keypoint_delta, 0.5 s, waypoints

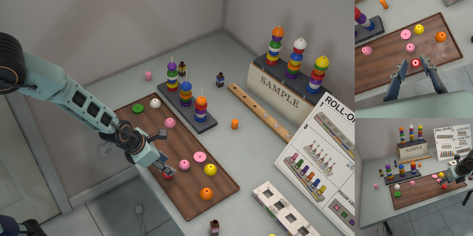R -41 1018 709, 44 87 23, 46 0 -89, 45. Camera 1091, 0 75 66, 100 1 0

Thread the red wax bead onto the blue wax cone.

R504539500500499500500499500
